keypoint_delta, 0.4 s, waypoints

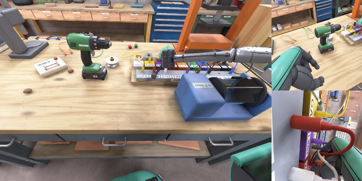R 218 336 566, 70 55 45, -49 -9 87, 0, tips 13 37 124, 16 57 127, 6 45 63, -10 43 56, -22 41 51. L -380 120 205, 48 88 -4, -7 -1 -100, 10, tips 15 -29 124, 15 -65 126, 7 -43 74, -10 -40 66, -22 -39 59. Base. Head -14 40. Camera 400, 2 73 68, 100 -3 0

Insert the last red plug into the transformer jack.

R502495504500501498500501498t505524491i505473488m500499501r500500500l500500500 L501499501500501496501501505t500500500i500501500m500500500r500500499l501500499 B500500500
